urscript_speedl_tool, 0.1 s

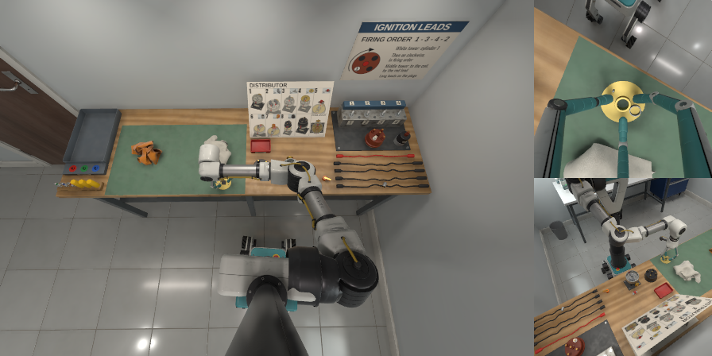R -228 1102 408, 0 100 0, -100 0 1, 39, tips 0 -26 199, 22 13 199, -22 13 199. Base. Camera 1923, 0 93 36, 100 0 0

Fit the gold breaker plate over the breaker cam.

speedl(in_tool([-0.004, -0.001, 0.014, 0.00, 0.00, 0.00]), a=5)
rq_move(199)
set_thumb([0.000, 0.000, 0.000])
set_index([0.000, 0.000, 0.000])
set_middle([0.000, 0.000, 0.000])
set_base([0.000, 0.000, 0.00])
